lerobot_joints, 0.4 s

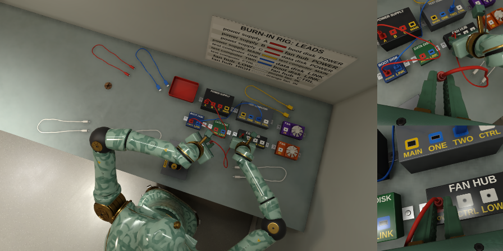R joints 120 22 -112 85 91 -61 74, 697 -80 51, 57 15 -81, 26 -97 1, 11. L joints 149 27 -101 102 126 -82 75, 545 42 275, 52 -24 -82, -42 -91 0, 11. Torso joints 193. Base. Camera 395 55 1272, 16 10 -98, 55 -83 1
{"right_j1.pos": 119.9, "right_j2.pos": 22.1, "right_j3.pos": -112.1, "right_j4.pos": 84.6, "right_j5.pos": 90.8, "right_j6.pos": -60.6, "right_j7.pos": 73.6, "right_grip.pos": 10, "left_j1.pos": 148.6, "left_j2.pos": 27.1, "left_j3.pos": -100.6, "left_j4.pos": 102.2, "left_j5.pos": 126.4, "left_j6.pos": -82.2, "left_j7.pos": 75.1, "left_grip.pos": 10, "t1.pos": 193.2, "forward.pos": 0.0, "left.pos": 0.0, "turn_left.pos": 0.0}

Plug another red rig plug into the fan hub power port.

{"right_j1.pos": 118.3, "right_j2.pos": 21.3, "right_j3.pos": -112.4, "right_j4.pos": 82.8, "right_j5.pos": 91.2, "right_j6.pos": -60.1, "right_j7.pos": 72.3, "right_grip.pos": 0, "left_j1.pos": 148.4, "left_j2.pos": 27.0, "left_j3.pos": -100.6, "left_j4.pos": 101.6, "left_j5.pos": 126.5, "left_j6.pos": -82.3, "left_j7.pos": 74.7, "left_grip.pos": 0, "t1.pos": 192.3, "forward.pos": 0.0, "left.pos": 0.0, "turn_left.pos": 0.0}
